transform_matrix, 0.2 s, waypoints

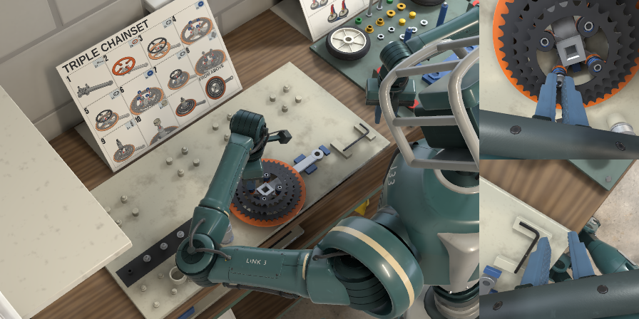R 331 -253 77, 0 -1 -100, -76 -65 0, 23. L 446 103 64, 0 0 -100, -79 61 0, 9. Base. Camera -178 693 1347, 43 -39 -81, -71 -70 -4
right matrix: 0.646 -0.763 0.000 0.331 -0.763 -0.646 -0.006 -0.253 0.005 0.004 -1.000 0.077; gripper: 0.023
left matrix: -0.611 -0.791 0.000 0.446 -0.791 0.611 0.002 0.103 -0.001 0.001 -1.000 0.064; gripper: 0.009
base: 0.000 0.000 0.000

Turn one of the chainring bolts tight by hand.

left matrix: -0.922 -0.388 0.001 0.446 -0.388 0.922 0.001 0.104 -0.001 0.001 -1.000 0.064; gripper: 0.000
base: 0.000 -0.001 0.000
